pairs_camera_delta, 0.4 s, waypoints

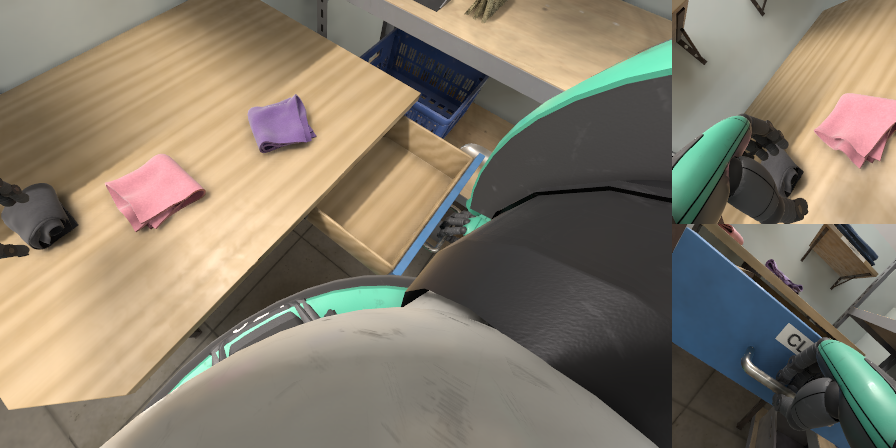R 279 30 656, -43 4 90, -65 -70 -28, 0, tips 15 42 122, 23 55 125, 4 55 124, -13 58 122, -27 59 109. L -438 -1 347, -10 26 96, 34 92 -21, 62, tips 15 -9 125, 21 -86 126, 4 -86 126, -13 -86 122, -28 -88 109. Base. Head -30 62. Camera 1295, 5 -39 -92

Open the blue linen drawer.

R: position x=+4 y=+3 z=-4 rotation rx=-0.1 ry=+0.0 rz=+0.1 thumb thumb_x=+2 thumb_y=+20 thumb_z=-9 index index_x=-2 index_y=-11 index_z=-4 middle middle_x=+0 middle_y=-3 middle_z=-2 ring ring_x=+0 ring_y=-4 ring_z=-1 little little_x=+0 little_y=-1 little_z=+0 | L: position x=+0 y=+0 z=+0 grip=+1 thumb thumb_x=+0 thumb_y=-1 thumb_z=+0 index index_x=+0 index_y=+0 index_z=+0 middle middle_x=+0 middle_y=+0 middle_z=+0 ring ring_x=+0 ring_y=+0 ring_z=+0 little little_x=+0 little_y=+0 little_z=+0 | base forward=+0 left=+0 turn_left=+0.0 | head pan=+0.1 tilt=-0.2
